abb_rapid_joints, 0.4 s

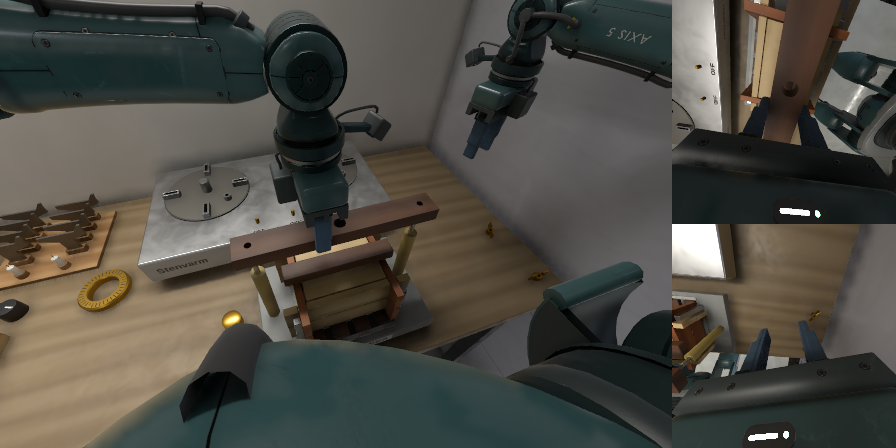R joints 123 69 -118 92 -79 93 2, 450 -430 1038, 0 0 -100, 31 -95 0, 40. L joints 109 3 -93 99 109 -84 4, 339 -74 1038, 0 -1 -100, -100 0 0, 39. Torso joints 389. Base. Head -18 48. Camera 104 -24 1316, 64 -21 -74, -31 -95 0
T_ROB_R: MoveAbsJ [123.5,69.2,-118.4,91.5,-78.7,92.8,1.7], vmax, fine, tool0;
T_ROB_R: g_MoveTo 40.3;
T_ROB_L: MoveAbsJ [109.2,3.4,-93.3,99.3,108.7,-84.5,4.4], vmax, fine, tool0;
T_ROB_L: g_MoveTo 39.4;
Set_torso [389.4];
Set_base [0.0,0.0,0.0];
Set_head [-18.0,47.9];

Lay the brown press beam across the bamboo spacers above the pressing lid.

T_ROB_L: MoveAbsJ [108.5,3.6,-93.7,99.8,108.0,-83.9,4.2], vmax, fine, tool0;
T_ROB_L: g_MoveTo 29.4;
